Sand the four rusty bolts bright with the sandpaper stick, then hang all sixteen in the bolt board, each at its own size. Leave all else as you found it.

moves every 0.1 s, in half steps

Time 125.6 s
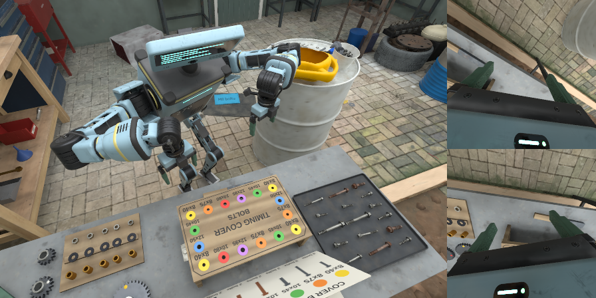C550 R460674364500600500575501566110e384631358 L538664416500600499575501566110e570624485

hold
R500496500 L500496500
R500486500e504510495 L500486500e502510494
R500472500e507510492 L500472500e503512490
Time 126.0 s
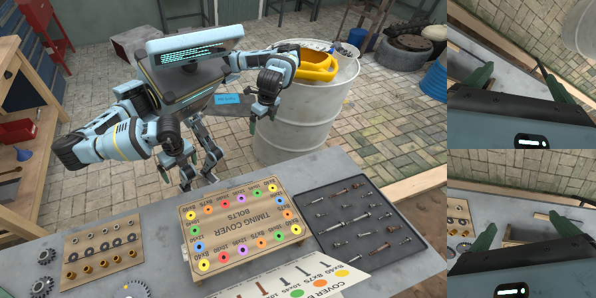C550 R460672364500600500575500566110e384632358 L538662416500600499575501566110e570625485

R500462500e508498494 L500460500e501500490
R500452500498500499500e507486496 L500450500498500499500e496486491
R500446500e509482498 L498448501e496480493
R500450500e506478500 L498452501e494476492
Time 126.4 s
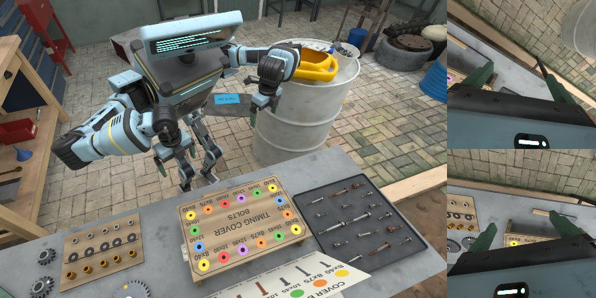C550 R460660364500600499575501566110e386630357 L538651416500600498575501566110e570623483

R500458500e504476501 L500458500e495474494
R500456500500500500500e504472501 L500456500e495470494
R500454500e503468503 L500454500e493468496
R500456500e503468503 L500456500501500498500e493468496
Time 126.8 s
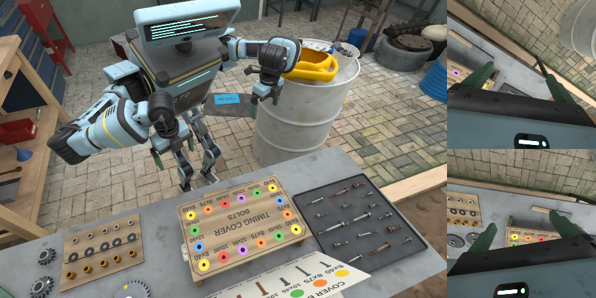C550 R460652364500600499575500566110e387623358 L538642416500600498575501566110e569616482

R498458499e503468505 L500458500e492468498
R500456500e503468505 L500456500e492466500
R500452500e505466506 L500452500e489464501
R500454500e502466507 L500454500e489464501
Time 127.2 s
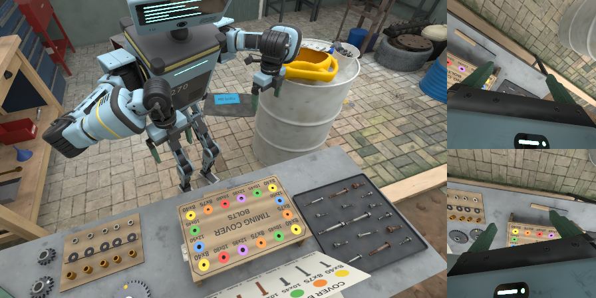C550 R460640364500600499575501566110e388616358 L538631416501600498575501566110e566609482

R500458500e502466507 L500458500e489468501
R500466500e502474507 L500468500e489476501
R500474500e502480509 L501476498e487482500
R502484499e501484511 L501484498e487486502
